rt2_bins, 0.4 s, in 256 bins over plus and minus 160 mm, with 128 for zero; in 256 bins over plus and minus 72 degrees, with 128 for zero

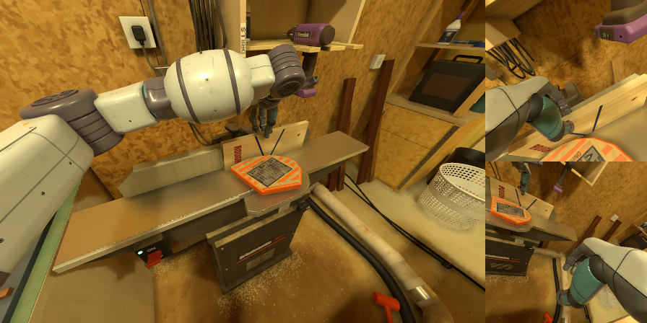R 367 -503 1034, 0 0 -100, 100 0 0, 50, tips 21 23 154, 30 93 155, 6 94 154. L 792 -78 958, 4 -7 -100, -90 -44 -1, 13, tips 24 -39 153, 31 -71 154, 6 -72 154. Base. Head 0 40. Camera 257 -1 1259, 77 0 -64, 0 -100 0

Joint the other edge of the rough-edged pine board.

0 128 128 128 128 128 128 147 128 128 128 128 128 128 128 128 128 108 171 128 128 128 128 255 128 128 128 128 128 128 128 128 128 128 128 128 128 128
